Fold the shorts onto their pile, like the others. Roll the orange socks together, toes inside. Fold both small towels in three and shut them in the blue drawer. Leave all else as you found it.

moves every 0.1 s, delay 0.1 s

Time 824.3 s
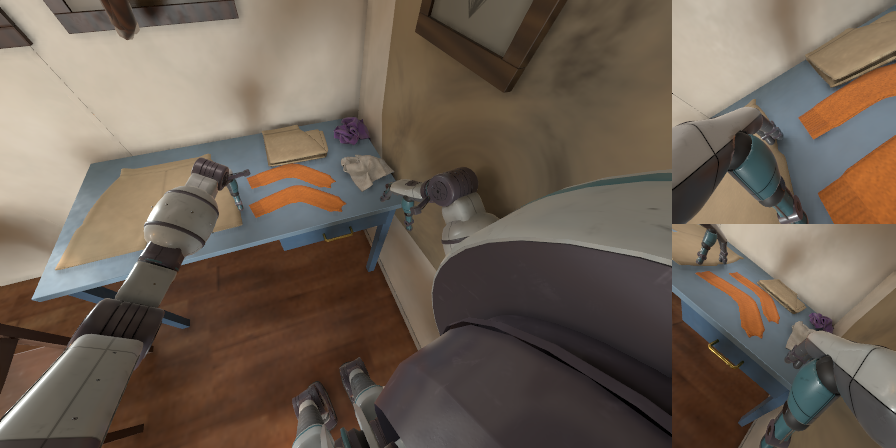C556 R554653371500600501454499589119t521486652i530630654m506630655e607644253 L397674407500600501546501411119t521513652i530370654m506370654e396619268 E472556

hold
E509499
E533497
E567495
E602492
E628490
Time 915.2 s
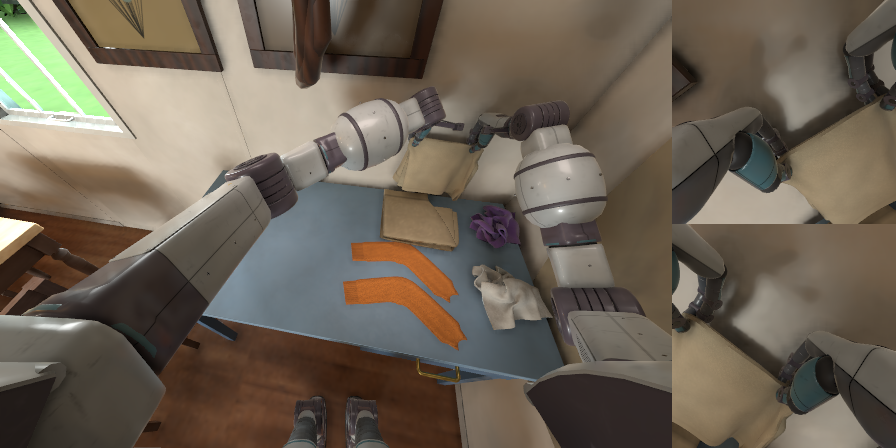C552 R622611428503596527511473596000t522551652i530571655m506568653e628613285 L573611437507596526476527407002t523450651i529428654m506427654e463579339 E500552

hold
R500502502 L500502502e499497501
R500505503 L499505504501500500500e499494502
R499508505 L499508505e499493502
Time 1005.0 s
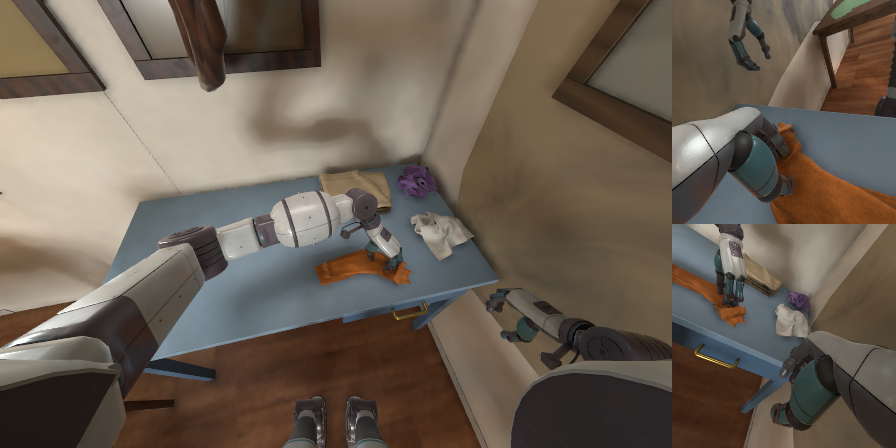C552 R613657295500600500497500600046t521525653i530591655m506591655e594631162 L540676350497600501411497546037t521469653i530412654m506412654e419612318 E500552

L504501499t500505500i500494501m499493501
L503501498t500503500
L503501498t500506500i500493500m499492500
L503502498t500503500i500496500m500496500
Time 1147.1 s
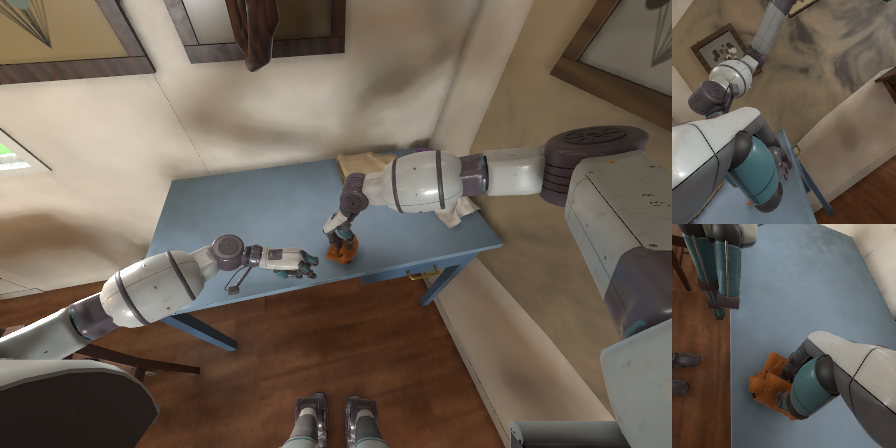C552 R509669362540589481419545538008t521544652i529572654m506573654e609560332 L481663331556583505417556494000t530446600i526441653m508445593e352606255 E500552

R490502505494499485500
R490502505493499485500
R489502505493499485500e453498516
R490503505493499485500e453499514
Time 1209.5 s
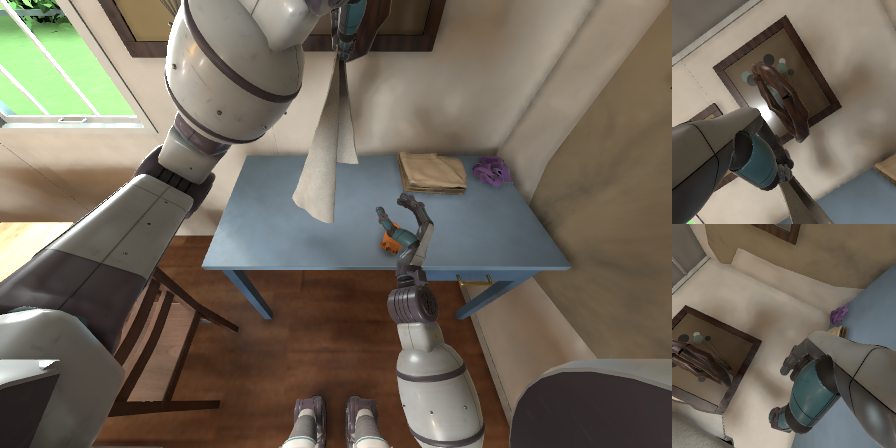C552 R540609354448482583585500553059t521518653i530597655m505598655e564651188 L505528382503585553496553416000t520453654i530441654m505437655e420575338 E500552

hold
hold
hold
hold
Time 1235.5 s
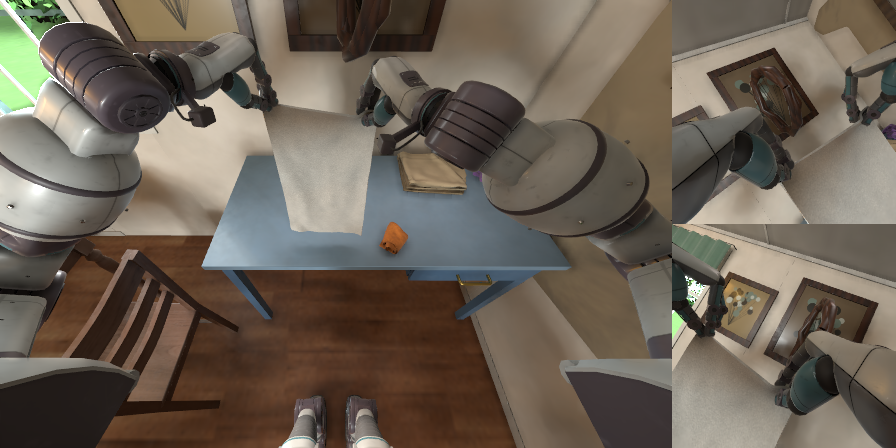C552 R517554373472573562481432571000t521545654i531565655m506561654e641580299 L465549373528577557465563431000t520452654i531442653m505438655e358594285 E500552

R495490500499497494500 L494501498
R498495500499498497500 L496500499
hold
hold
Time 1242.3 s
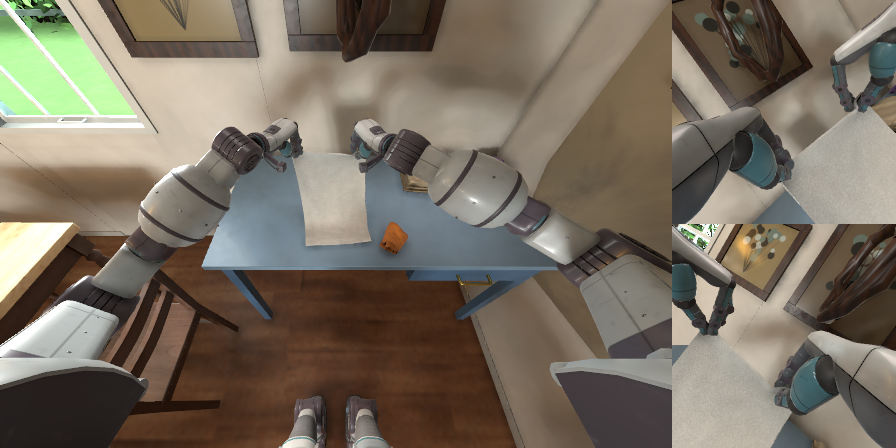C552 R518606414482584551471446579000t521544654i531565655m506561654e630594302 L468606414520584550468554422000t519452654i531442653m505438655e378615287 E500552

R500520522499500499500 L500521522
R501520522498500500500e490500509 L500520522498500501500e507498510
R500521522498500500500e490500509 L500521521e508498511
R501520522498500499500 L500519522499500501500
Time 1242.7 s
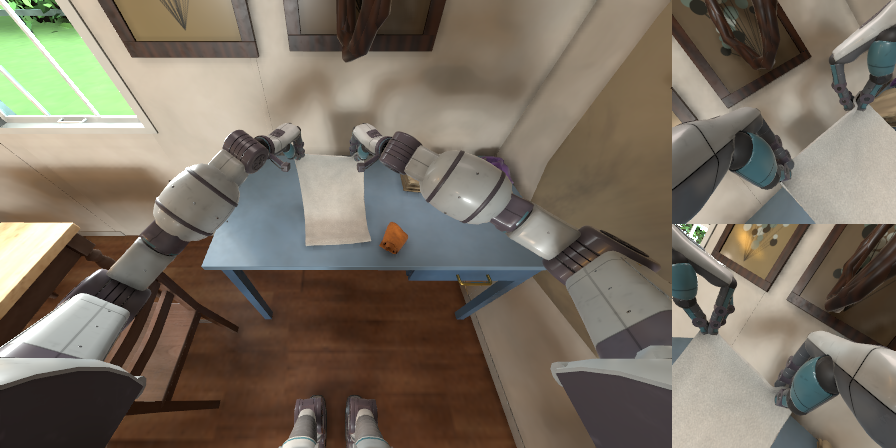C552 R518615424483586548471449581000t521544654i531565655m506561654e626596305 L468616424519586547467551420000t519452654i531442653m505438655e381615291 E500552

R500521521 L500522521498500501500
R500521521499500499500 L499520522
R500521522498500500500 L499521521498500500500
R501521522498500500500 L500521521498500500500
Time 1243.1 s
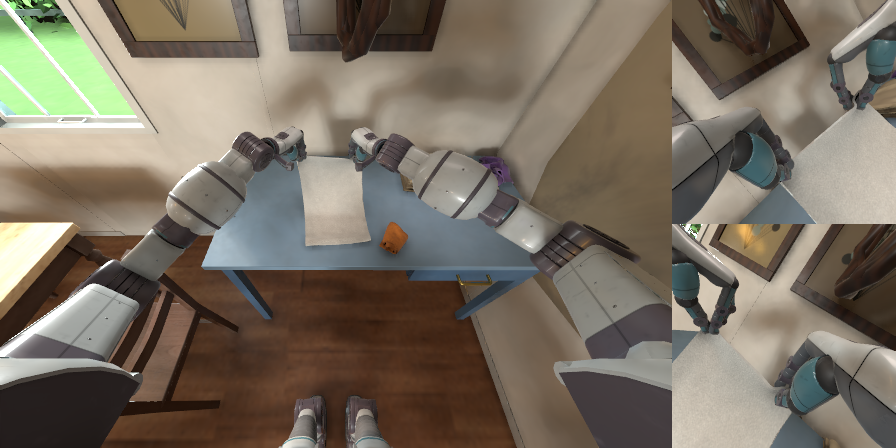C552 R518624433484587546470451582000t521544654i531565655m506561654e621597309 L468624433517588545467548419000t519452654i531442653m505438655e385615296 E500552

R501520522498500499500 L500520522498499501500
R501521521 L500521522
R500521522499500499500 L500521521499500501500
R501522521498501499500e485498512 L499520521499500501500
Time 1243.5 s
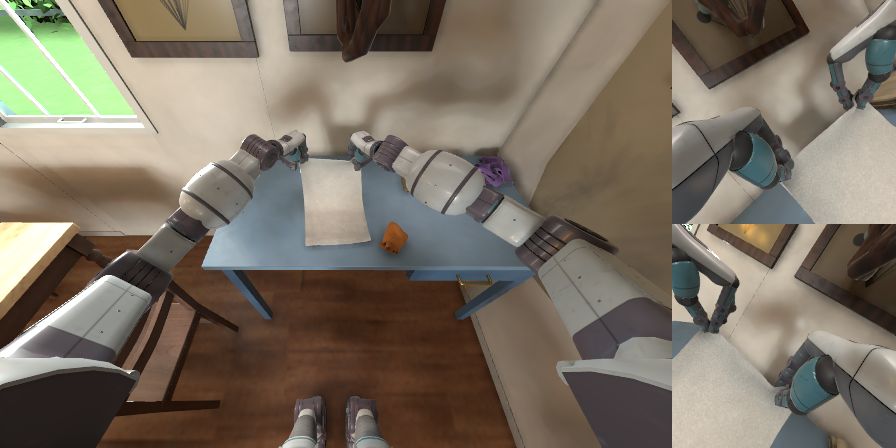C552 R518632442484589543469454583000t521544654i531565655m506561654e615597313 L468633442517589543467546418000t519452654i531442653m505438655e391614301 E500552

R500520521 L499520521498500501500
R501518520498500500500 L500520520
R500518517 L499517518499500501500
R501513514499500499500 L500514514499500501500
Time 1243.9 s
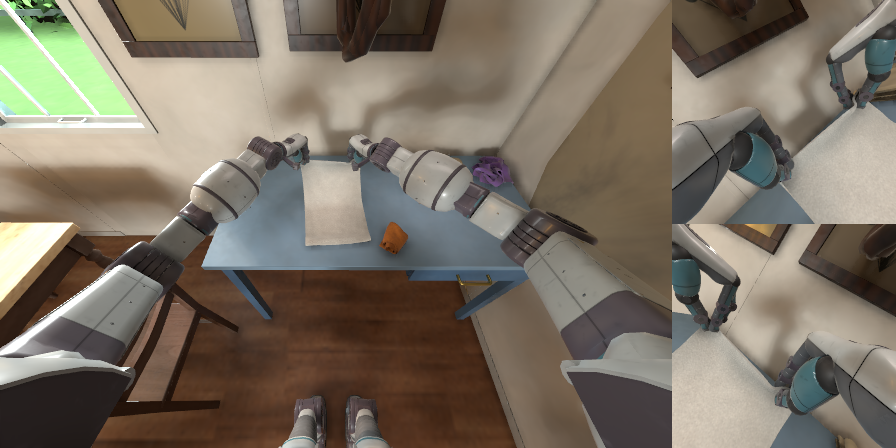C552 R518641450485590541469456585000t521544654i531565655m506561654e609597318 L468641450516590540466544417000t519452654i531442653m505438655e396613306 E500552

R500510509 L499508510
R501504506 L499505504
R501502502 L500502501
L500500500
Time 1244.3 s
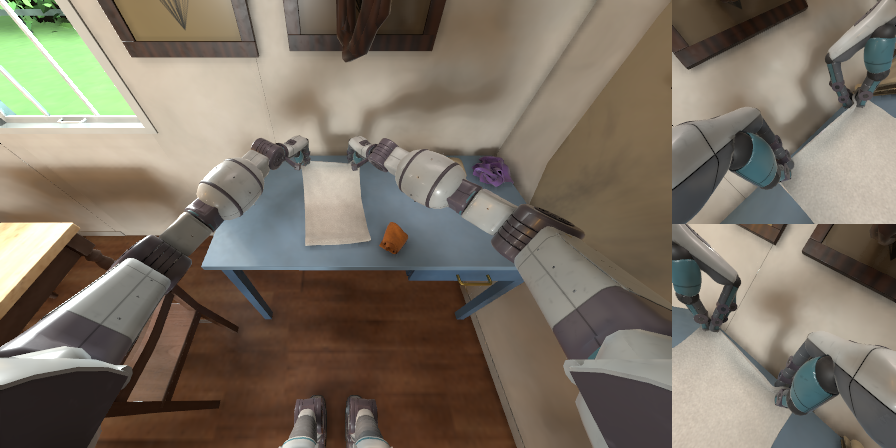C552 R519645454486591540469458585000t521544654i531565655m506561654e605596320 L468645454516591539466542416000t519452654i531442653m505438655e399612309 E500552

hold
hold
hold
hold
hold
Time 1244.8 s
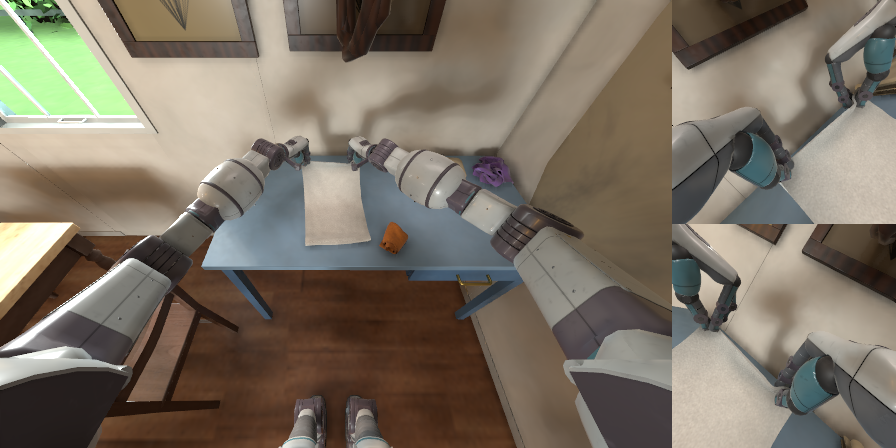C552 R519645454486590540469457585000t521544654i531565655m506561654e605596320 L468645454515591540466542416000t519452654i531442653m505438655e399612309 E500552

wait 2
R501502497501499500500 L500502496501499500500
R502504494502499501500 L501504491502498499500
R503508489503498502500 L503508485503498499500
R504509486504497502500 L504508481504497498500
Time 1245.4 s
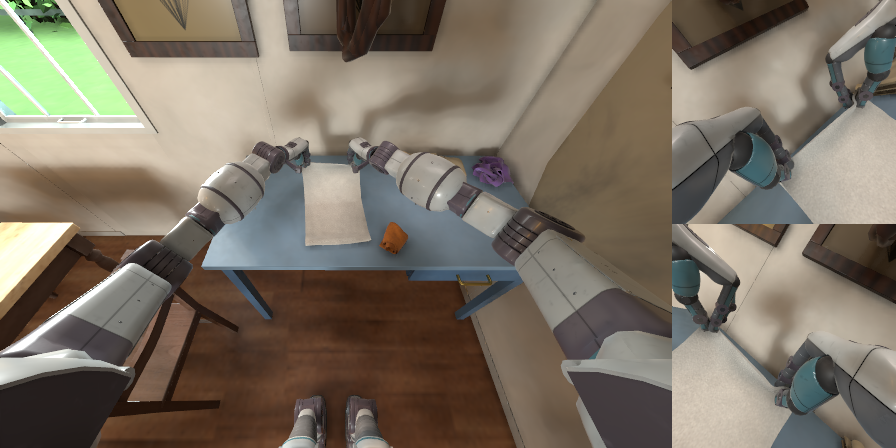C552 R519646453485590542468456584000t521544654i531565655m506561654e606597319 L468647452516590541468544416000t519452654i531442653m505438655e399614307 E500552

R504511483505497502500 L504511478505497498500
R503514481506497503500 L504515476506497498500
R503517480506497503500 L503516476506498498500
R503517481506498503500 L502517477506498498500
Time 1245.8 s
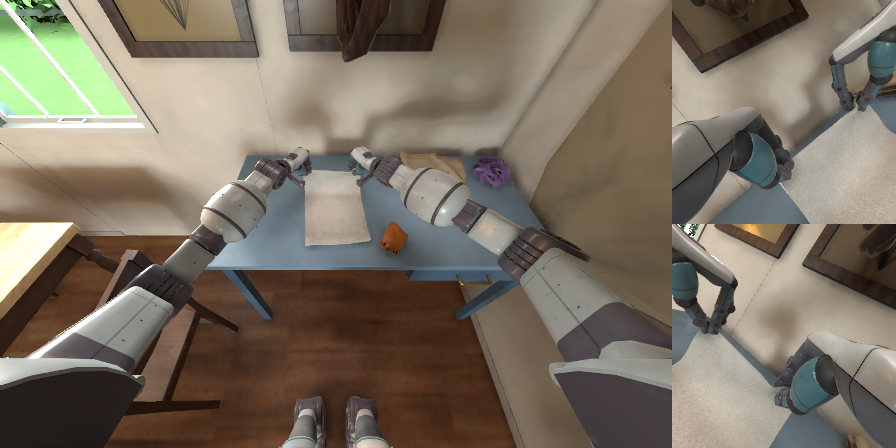C552 R520651446480586547467449579000t521544654i531565655m506561654e610604311 L470651444516586548472551418000t519452654i531442653m505438655e399623297 E500552

R502518481506499502500 L501517478507498498500
R501520480506499502500 L502520477506498498500
R501521480506498503500 L502521477506498498500
R501519480506498503500 L502519478506499498500
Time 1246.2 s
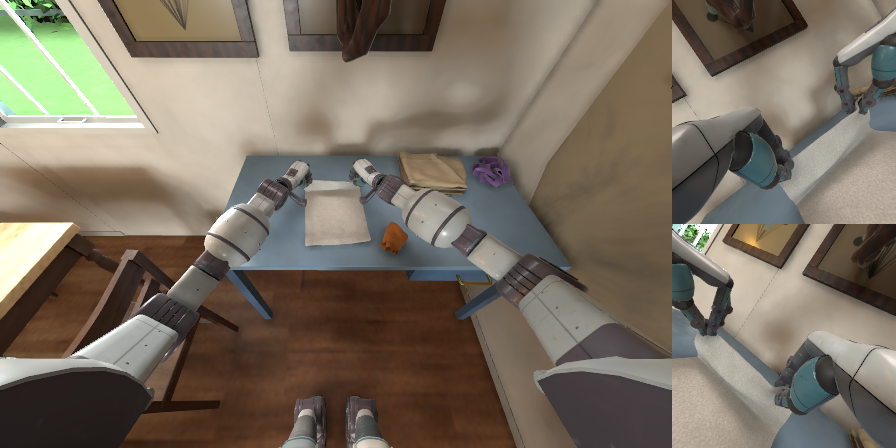C552 R521658439476581553467442574000t521544654i531565655m506561654e611615301 L471658435518581555476558422000t519452653i531442653m505438655e402634284 E500552

R501520479505499503500 L502521478506499499500
R501521479505500502500 L502521479506500499500
R501521479505500502500 L502521479505500499500
R501520479505500502500 L501520479505500498500
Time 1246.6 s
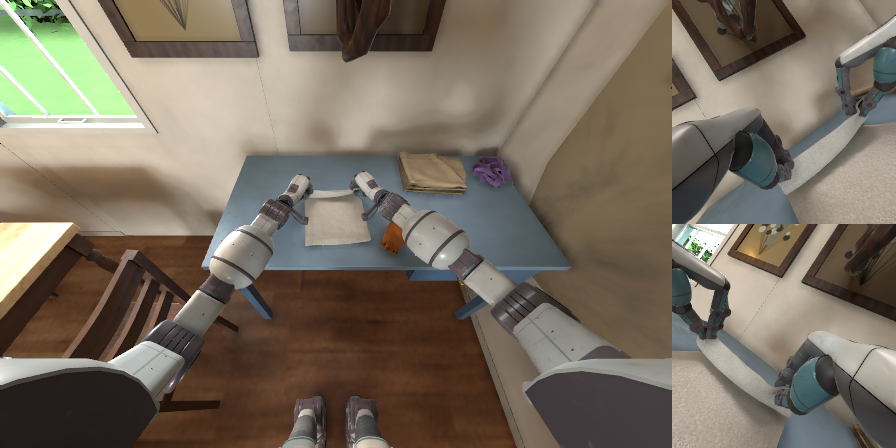C552 R521665431473577558468436569000t521545654i531565655m506561654e609627289 L471665426519576562477565427000t519452653i531442653m505438655e407642272 E500552

R501518480505500502500 L503519480505500498500
R501517482504500502500 L502517483504500499500
R501514486504501502500 L502513487503499499500
R501510491 L501509491503499499500
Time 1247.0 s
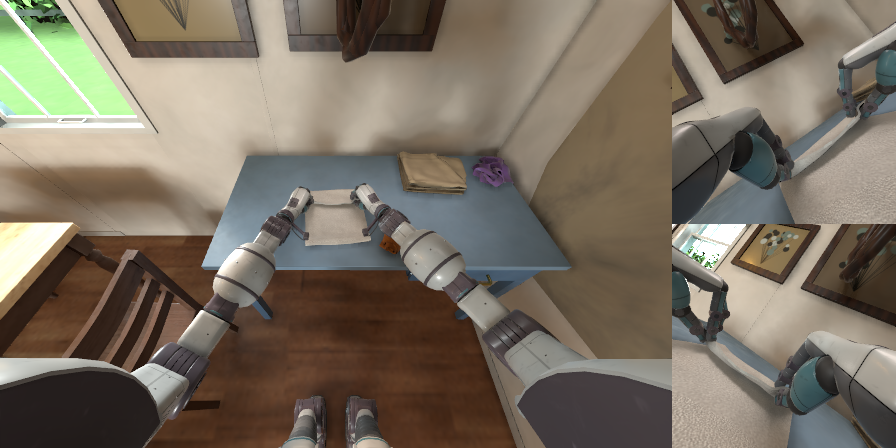C552 R522672423470572563469431565000t521545654i531565655m506561654e604637276 L472672419520572566478569431000t519452653i531442653m505438655e411648261 E500552

R499507494 L501507494
R501502499501500500500
hold
R500501500
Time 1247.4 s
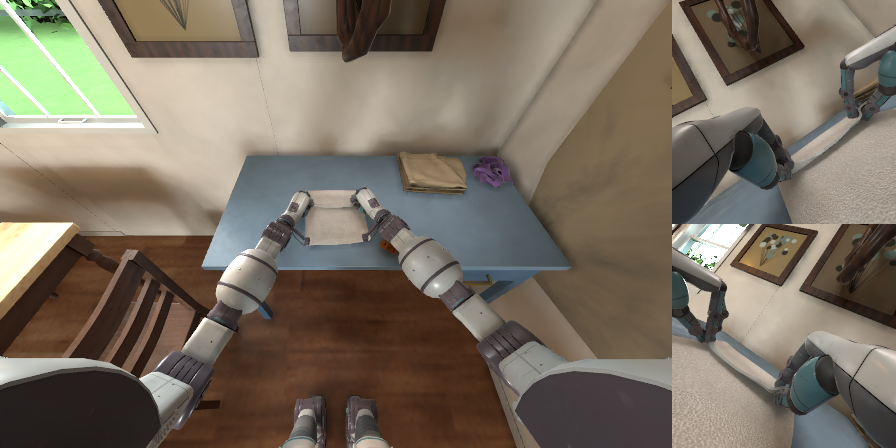C552 R522674422470571564470429564000t521545654i531565655m506561654e601641271 L472674417521570568480571433000t519452653i531442653m505438655e414650257 E500552

hold
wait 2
R500501499 L501500499
R499501497 L501500497
hold
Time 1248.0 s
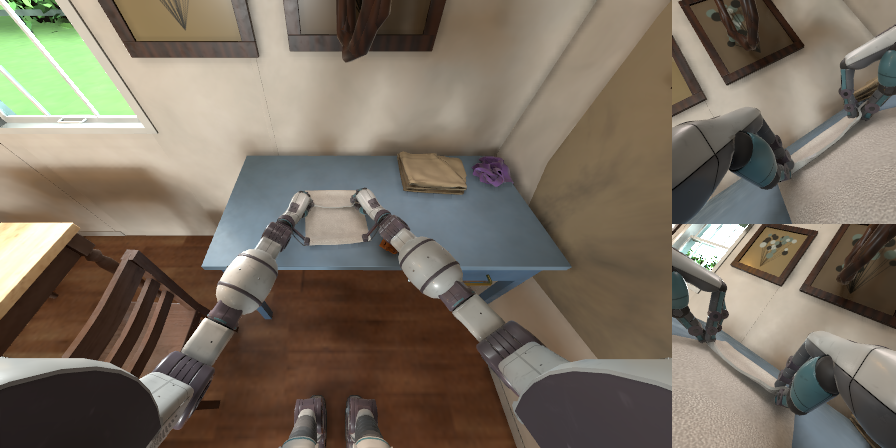C552 R522674421470571564470429564000t521545654i531565655m506561654e600641271 L472674417520571568480571432000t519452653i531442653m505438655e414650257 E500552

hold
hold
hold
hold
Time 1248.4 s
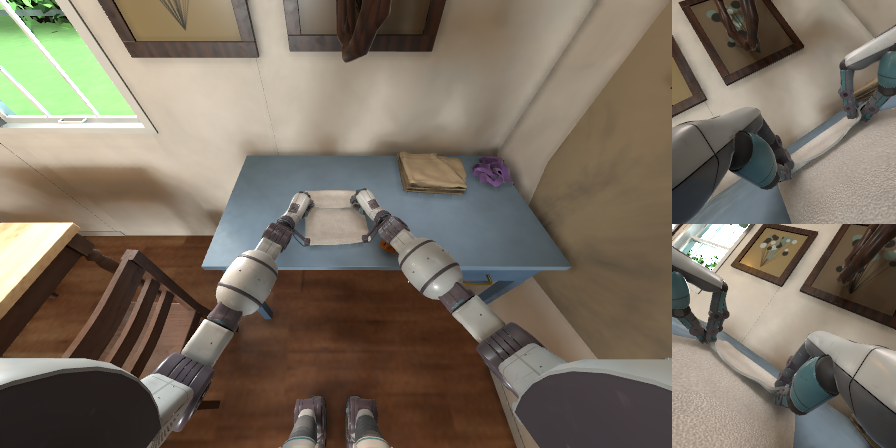C552 R522674421470571564470429564000t521545654i531565655m506561654e600641270 L472674416520571568480571432000t519452653i531442653m505438655e414650256 E500552

hold
R501500498 L500500495
R501500496 L501501491500501500500
R501500494 L501501488
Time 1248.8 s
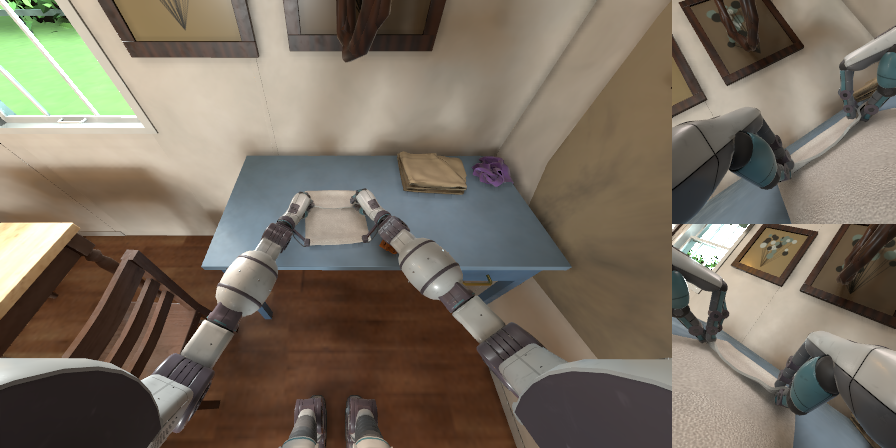C552 R522674420470571564470429564000t521545654i531565655m506561654e600641270 L472674416520571568480571432000t519452653i531442653m505438655e414650256 E500552

R501499495 L501500489
R501499495 L500501488
R501500495 L501501489
L500501493
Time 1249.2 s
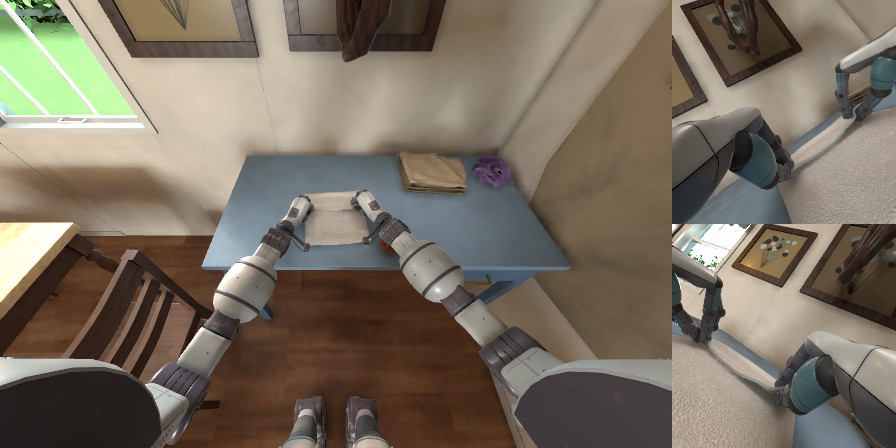C552 R522674418470571564470429564000t521545654i531565655m506561654e601641268 L473675411521571568479571433000t519452653i531442653m505438655e413651251 E500552

hold
hold
hold
hold
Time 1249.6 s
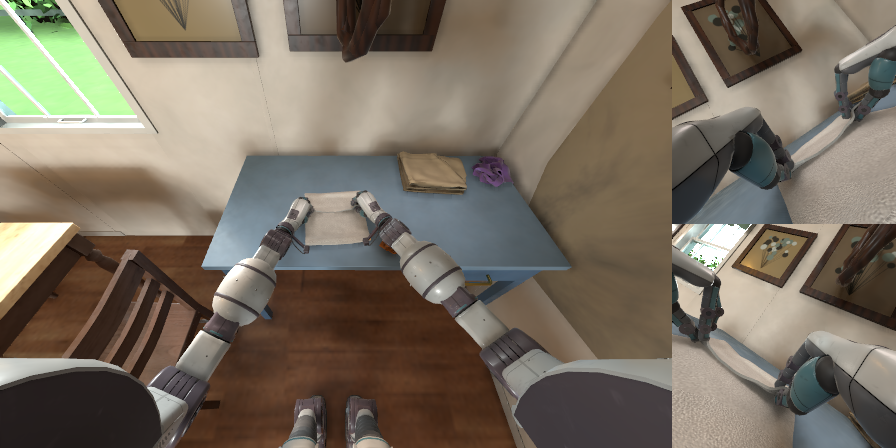C552 R522674418470571564470429564000t521545654i531565655m506561654e601642267 L473675409521571568479571433000t519452653i531442653m505438655e413651250 E500552

R500499501 L501499500t504482494
R500498501499500500500t502517495i499490496m500497498 L501498501t503486496i499505498m501504498
R499498502t501508497i499499498m500504499 L501497503t503495498i500495501m501498499
R499498503t500505499i499501499m500505500 L501497503499500500500t502497500i499495501m501498500
R499498503t500501499i499504499m500508500 L501498503t502501500i500492502m501494500
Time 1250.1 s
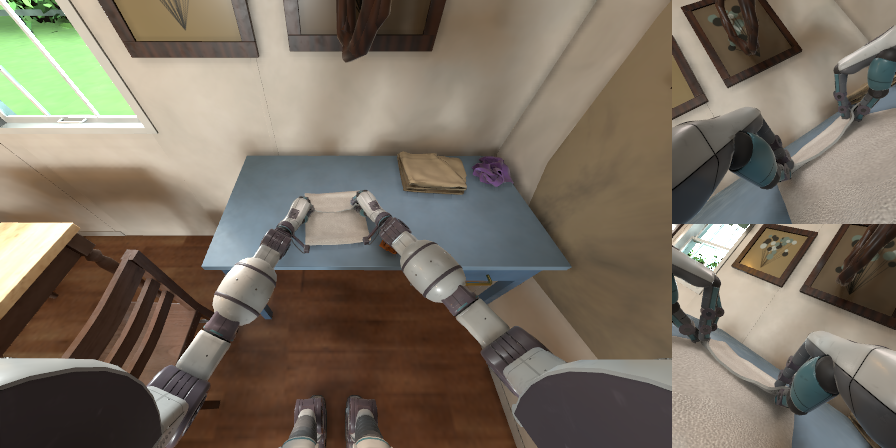C552 R522674418470571564470430565000t521545654i531566655m505563654e602641268 L473674410521571568479571433000t520452654i530441654m505437655e413651250 E500552

R499497502499500499500t500502499i500502499 L501497502t502498500i500498500m500498500
R499497502t501498499i500505499m500507500 L500497503499500501500t503501499i500491501m500495499
R499497502i500503500m500502500 L500497502t503498499i500494500m500500499
R501498499499500500500t500494500i500505500m500504500 L499497500499499500500t502501500i500493501m500497500
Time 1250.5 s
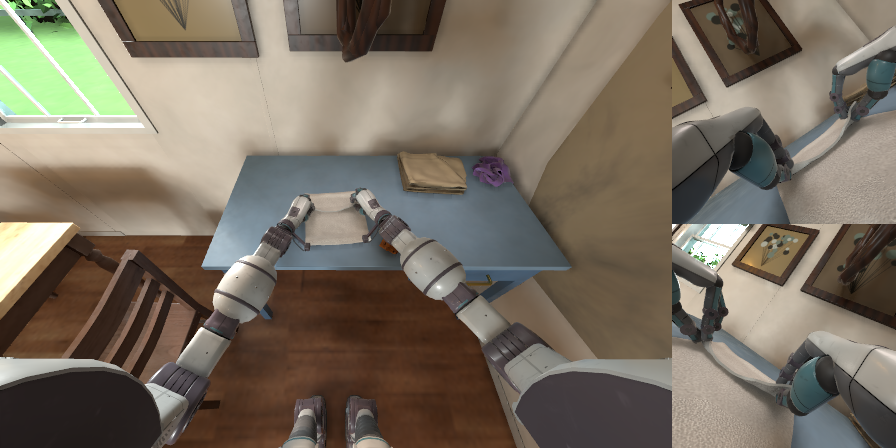C552 R522673419471572563470430565003t521547653i530570654m505571654e603640270 L474673411521572567479570432000t519453654i530439654m506432655e413651252 E500552

R503498495498500499500t500496500i500502500m500502500 L498498494498499500500t501500500i500496500m500500501
R506496489497500499500t500494500i500505500m500505500 L496496489497499500500t500504500i500494500m500496500
R507495484497501499500t500497500i500502500m500502500e520492494 L495494484497499501500t500501500i500497500m500499500
R507497481496501499500t500495500i500505500m500505500e520493491 L495495481496499501500t500504500i500495500m500497500
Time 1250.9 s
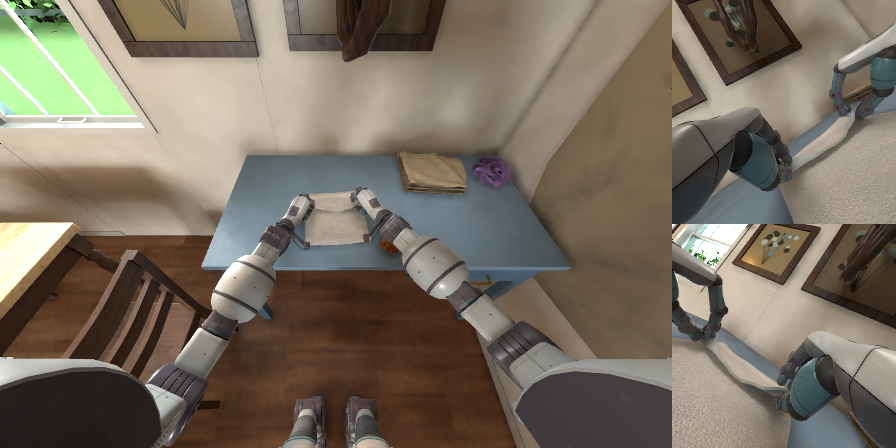C552 R523672417472573562469432567013t521541653i530575654m505575654e606638270 L473672409520573565479568430002t522453653i530431655m506430655e412651250 E500552

R505497480495501499500t500498500i500502500m500503500e518493491 L497496480495499500500t500502500i500498500m500499500
R502494480493502499500t500495500i500505500m500506500e520489496 L499494482493498500500t500505500i500495500m500496500
R500492480491503499500t500497500i500502500m500502500 L502493483491497500500t500501500i500499500m500499500e494498495
R499491480488503499500t500494500i500505500m500505500 L504492483487497500500t500504500i500496500m500496500e494498501
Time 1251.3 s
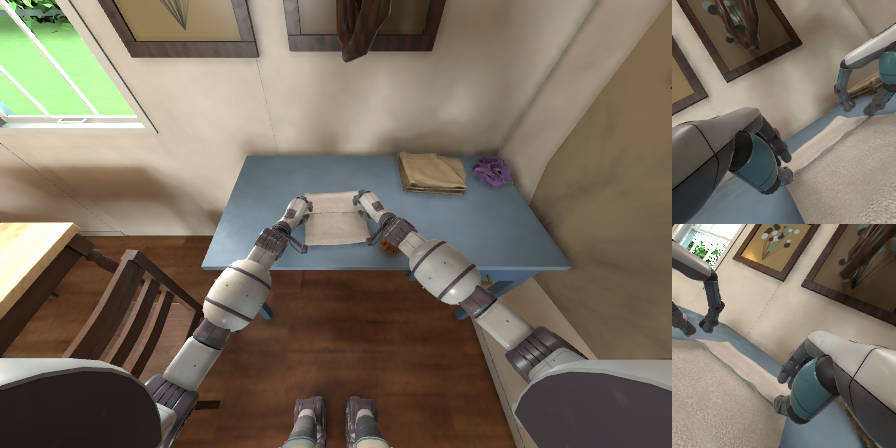C552 R525671410473577558470436571021t521538653i530579654m505579654e614635267 L471670402519577561480564426009t521456653i530427655m506427655e409651245 E500552

R499490479485503498500t500497500i500502500m500502500 L505490484485496500500t500501500i500499500m500499500e496498506
R500489478482504498500t500495500i500505500m500505500 L506489484482495499500t500505500i500495500m500495500
R500490477480504499500t500493500i500507500m500507500 L506492483481494499500t500507500i500493500m500493500
R500493477480505499500t500494501 L505494483481494498500t500510500i500490500m500490500
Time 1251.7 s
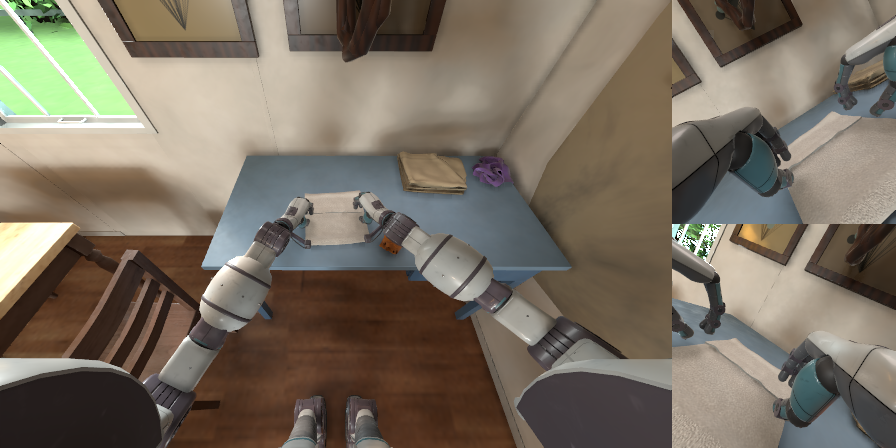C552 R525667400478588543473453584031t521532653i530583654m505584654e623627271 L473667394516588545485547413016t521460653i530424655m506424655e407650246 E500552

R501496477481505499500 L505497483481494498500t500511500i500489500m500489500
R500500477482505500500 L504500483482494498500
R501503479482505500500 L504504482483494498500t500505500
R501507479483505500500i500500501e501493509 L503508482483493497500
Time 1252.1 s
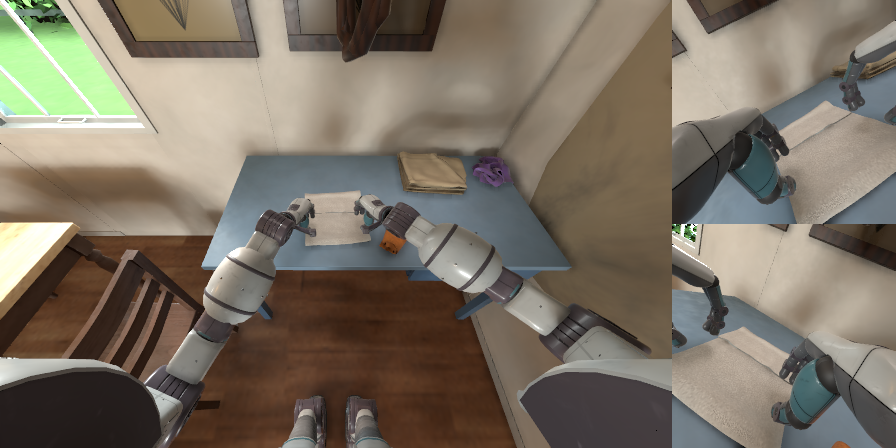C552 R525666389481596520479476595043t521526653i530590654m505590654e627622275 L475666386516596523494524403040t521472653i530412655m506411655e411651250 E500552

R502509480483506500500 L503510483484493497500
R502512480483507501500 L503512483484493497500
R501513481484506501500 L503514483485493497500
R501510488490504500500 L501510489490495498500
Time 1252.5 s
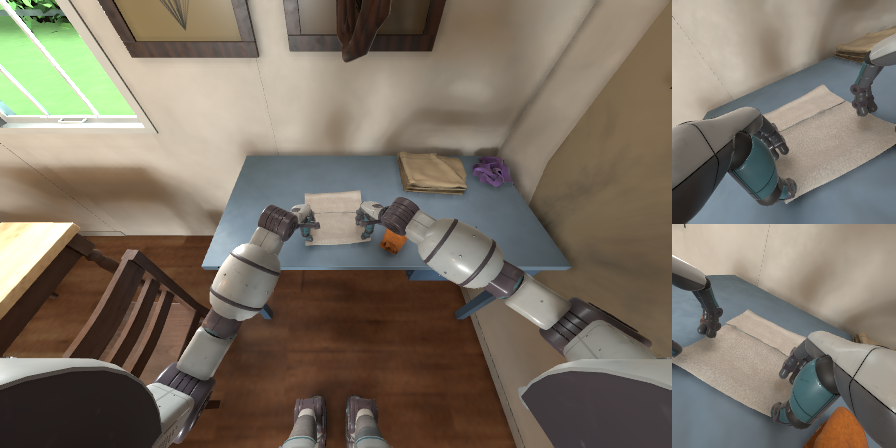C552 R526670380481598499488498599044t521526654i530590655m505590654e627620277 L477670378520598503504502400043t521474653i530410655m506410655e416652252 E500552

R500503496 L500504495
R500500500499500500500
L500500500499500501500
R500500500
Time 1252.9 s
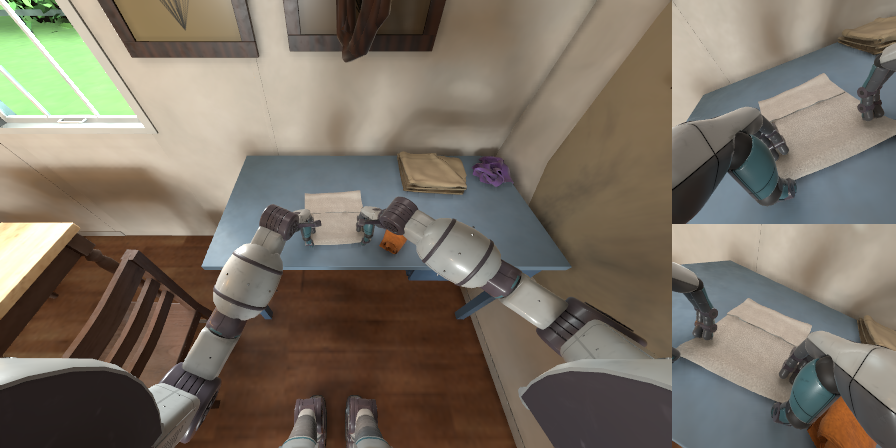C552 R526672377480598491491507599044t521526654i530590655m505590654e626621278 L477673374522597495509493401043t521474653i530410655m506410655e419652252 E500552

hold
hold
R500502500 L500502500
R499507500 L500506500
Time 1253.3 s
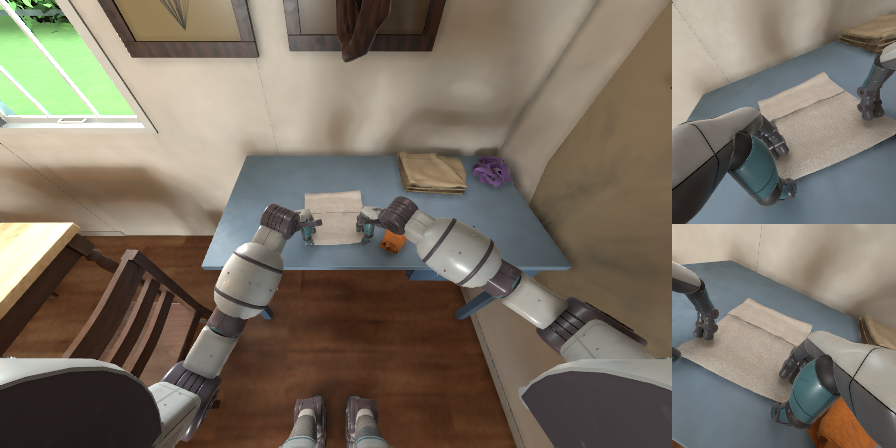C552 R526672377480598491491507599044t521526654i530590655m505590654e626621278 L477673374521598495509493401043t521474653i530410655m506410655e419652252 E500552

R498511499 L502509499
R497512498 L502510499
R497509499 L502508500
R498506499 L501506500
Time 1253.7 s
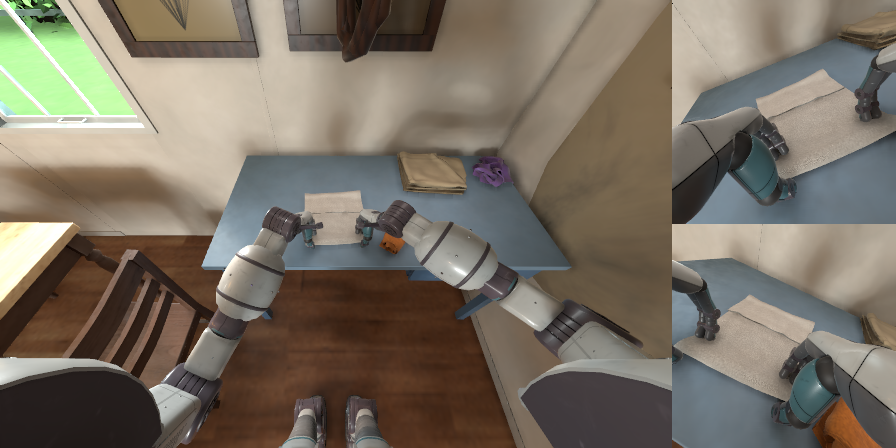C552 R525676376480598491491507599043t521526654i530590655m505590654e625622277 L477676374521598495509493401043t521474653i530410655m506411654e419653251 E500552

R499505499 L501505499
R500504499m501501501 L501504499m500498501
R500503500
L500503500
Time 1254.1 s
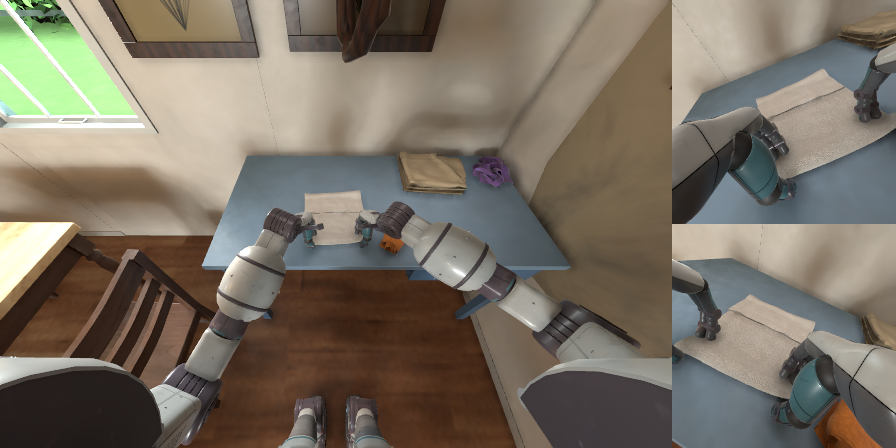C552 R525676377480598492491506599043t521526654i530590655m506589653e624623277 L478677375521598495509494401043t521474653i530410655m506411654e420653251 E500552

hold
Rm500502502
Lm500498502
Ri500500499
Lm500497502
R499503498 L501503499
R499502491498501500500m499503502 L500502493499501499500
R499502484498502501500 L500502485498502498500
R499502479498502501500i500500501 L499502480
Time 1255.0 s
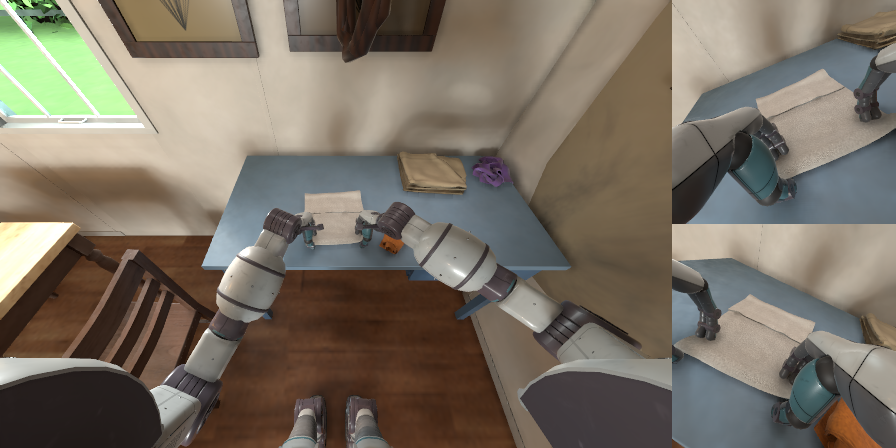C552 R525676376480598492491507599044t521526654i530590654m506591655e625623276 L478676374521598496508494401044t521474653i530410655m506409654e419653250 E500552

R500502477499502500500 L499502479499502499500
R500501478499502500500 L499502480499502500500
R500501479498502500500m500499500 L499502481m499501501
R500501479498502500500 L499502481498502500500
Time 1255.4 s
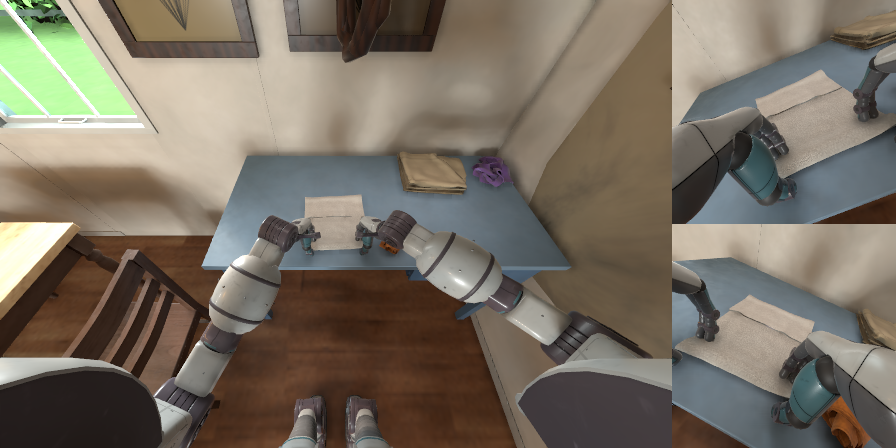C552 R525676367480598492494507600045t521526654i530590655m505592656e627624271 L477676366521598495505494400045t521474653i530410655m506408655e416653244 E500552

R500501479499502500500m500498500 L499502480m499502500
R500500479m500498500 L499502479499502499500
R499500478499502500500m500498500 L500502479499502499500m500502499
R499500478m500498499 L500501480
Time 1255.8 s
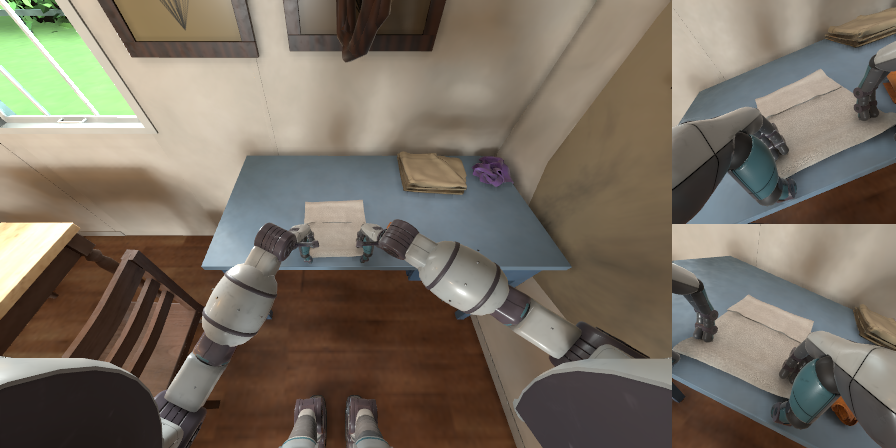C552 R525676359479598492497507600044t521526654i530590655m506591655e629625265 L477676358521598494503493400044t521474653i530410655m505409655e414653238 E500552

R500501479499502500500 L500502481499502500500m500502500
R500501480 L499502481499502500500
R499502480500502500500 L499502481
R499502486 L500502487m501501500
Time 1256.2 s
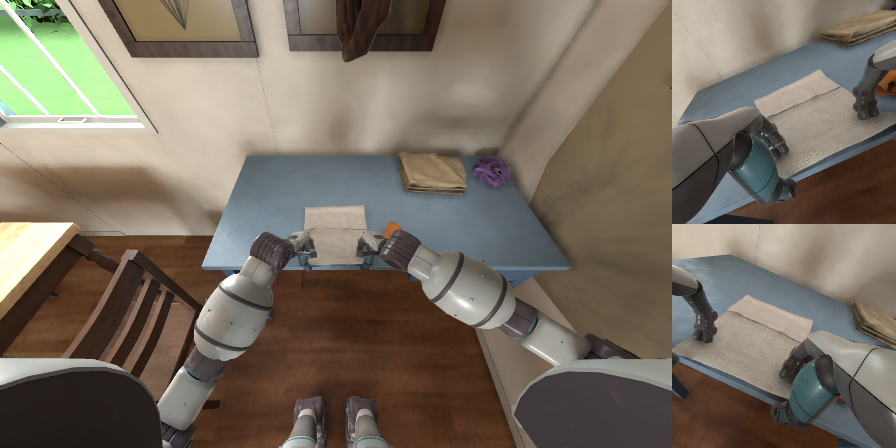C552 R525675352479597492499508600043t521526654i530590655m506589655e631625260 L477676352521598493501493400044t521474653i530410655m505410655e411653231 E500552

R499502494 L500502494
R500501500499500500500m500501500
hold
Lm500500499
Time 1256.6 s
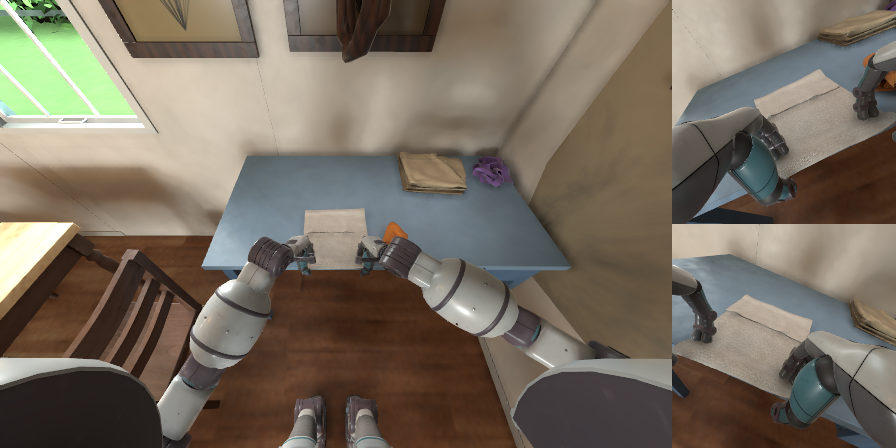C552 R524676348479597493500508600043t521526654i530590655m506589654e631626258 L476676348521598493500493400043t521474653i530410655m506411655e410652229 E500552

R500502498503500500500 L500502498503501500500m500499500
R500505496509500500500 L500505496508501500500
R500507494514499500500m501501500 L500506493513501500500m499498500
R500507493516499500500 L500507493515500500500m499498501
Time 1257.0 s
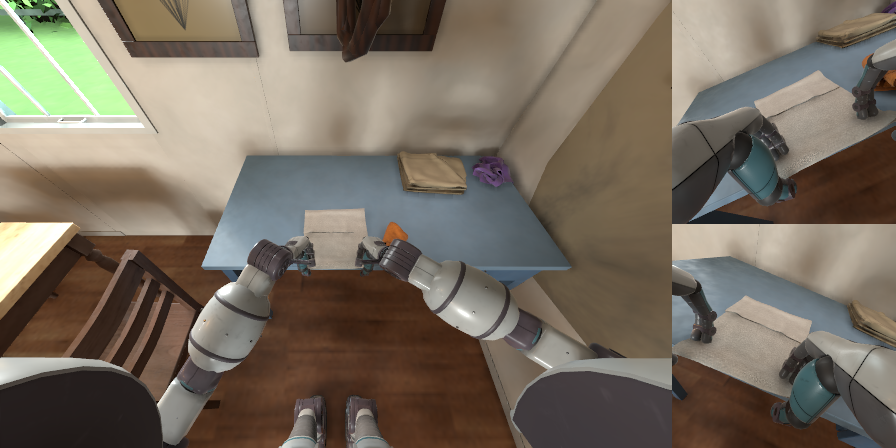C552 R525676347479598497500503600043t521526654i530590655m506589654e631626255 L476677347521598497499497400043t521474653i530410655m506411654e409652225 E500552

R500507493516500500500 L500508493516500500500m499498501
R500508494516500500500e499507470 L500508494517500499500
R499508494517500500500e498507468 L500508494517500499500
R500509494518500500500m499500501e495508466 L500509494517499499500
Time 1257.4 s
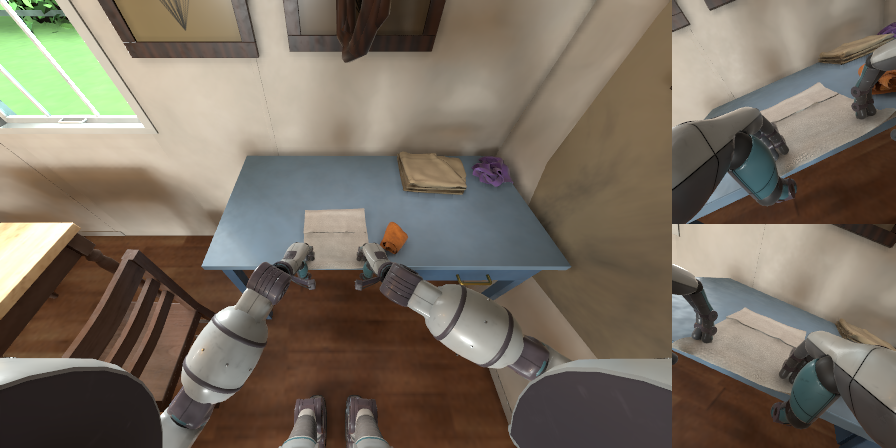C552 R525678346479596518500481598044t521526654i530590655m507591654e632629244 L476678346521596518499519402044t521474653i530410655m505409654e409651211 E500552

R500509494518500500500e491511462 L500509495518499500500m500501500
R500509495519500500500e487513460 L500510495519500500500
R500510496521501500500t500502500i500498500m500497500e482514457 L500510496521500500500t501498500i500502500m500503500
R500509497522501500500t501505499i500496499m500498499e477515456 L500509497521500499500t501496500i500503500m500502500
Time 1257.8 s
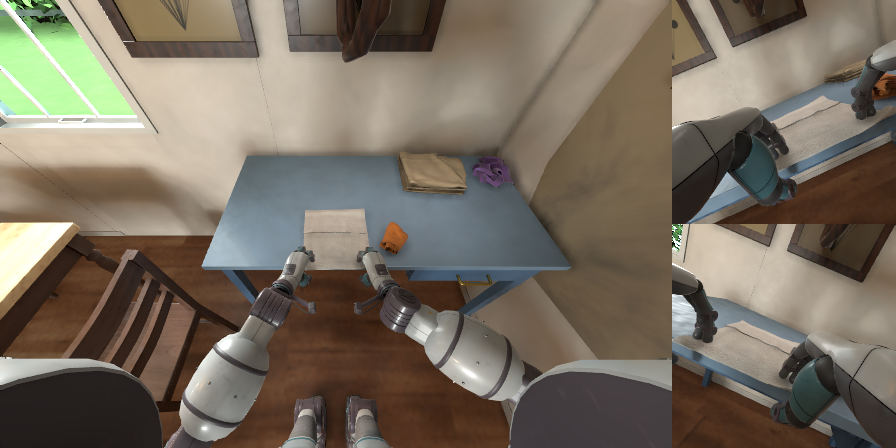C552 R524680345479589541499458591044t521526654i530590655m506591655e629632230 L476680345521589541499542409045t521474653i530410655m506408654e414649195 E500552

R500509497521500500500t500502500m500498500 L501508497521500499500t500499500i500501500m500501500
R500509497518500500500i500498500 L501508497518500500500t500498500i500503500m500504500
R500506497516500500500t500504500i500497500m500498500 L501506498516499500500t500497500i500504500m500505500
R500505498513500501500t500501500i500499500m500498500 L501504499513499500500
